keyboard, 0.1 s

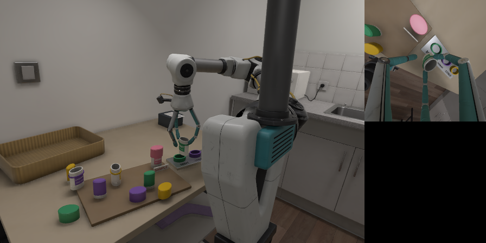R 20 362 830, 5 99 14, 61 -14 78, 52, tips 0 -32 199, 28 16 199, -28 16 199. Camera 497, 2 32 95, 100 -6 0

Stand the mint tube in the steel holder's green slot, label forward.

> d3 f1 w4 q6 x15
